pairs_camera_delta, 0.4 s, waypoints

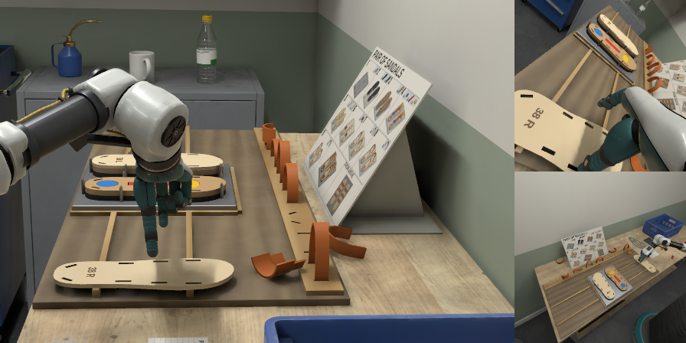R -147 88 1231, 2 95 30, -5 -30 95, 94, tips 15 -9 124, 24 98 127, 6 103 125, -10 40 66, -21 39 60. Base. Camera 525, 3 -96 -29

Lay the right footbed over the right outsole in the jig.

position x=-18 y=+6 z=-15 rotation rx=-0.9 ry=-2.3 rz=+1.6 grip=-1 thumb thumb_x=+1 thumb_y=+0 thumb_z=-1 index index_x=+0 index_y=+4 index_z=-2 middle middle_x=+0 middle_y=-1 middle_z=+0 ring ring_x=+0 ring_y=+0 ring_z=-1 little little_x=+0 little_y=+0 little_z=+0 | base forward=+0 left=+0 turn_left=+0.0
